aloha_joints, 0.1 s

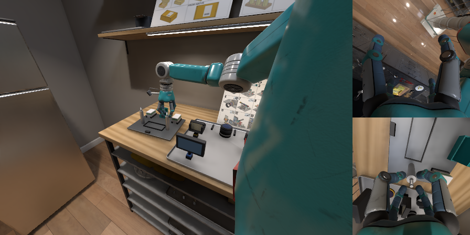R joints 32 51 -19 69 56 -92 114, 486 -502 113, 1 0 -100, -33 -94 -1, 33, tips 0 -23 123, 23 0 123, 0 23 123, -23 0 123. L joints 157 90 -122 91 -52 115 -63, 324 424 627, 0 0 -100, 0 -100 0, 126, tips 0 73 123, 73 0 123, 0 -73 123, -73 0 123. Torso joints 664. Base. Head -55 28. Camera 128 -75 387, 51 -72 -47, -82 -57 0
[2.737, 1.570, -2.130, 1.586, -0.916, 2.014, -1.097, 1.00, 0.000, 0.073, 0.123, 0.073, 0.000, 0.123, 0.000, -0.073, 0.123, -0.073, 0.000, 0.123, 0.551, 0.887, -0.340, 1.207, 0.972, -1.597, 1.984, 0.26, 0.000, -0.023, 0.123, 0.023, 0.000, 0.123, 0.000, 0.023, 0.123, -0.023, 0.000, 0.123, 0.664, 0.000, 0.000, 0.000, -0.960, 0.490]

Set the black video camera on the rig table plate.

[2.737, 1.572, -2.130, 1.589, -0.917, 2.012, -1.096, 1.00, 0.000, 0.073, 0.123, 0.073, 0.000, 0.123, 0.000, -0.073, 0.123, -0.073, 0.000, 0.123, 0.562, 0.935, -0.315, 1.281, 1.011, -1.673, 2.015, 0.42, 0.000, -0.036, 0.123, 0.036, 0.000, 0.123, 0.000, 0.036, 0.123, -0.036, 0.000, 0.123, 0.665, 0.000, 0.000, -0.001, -0.960, 0.490]
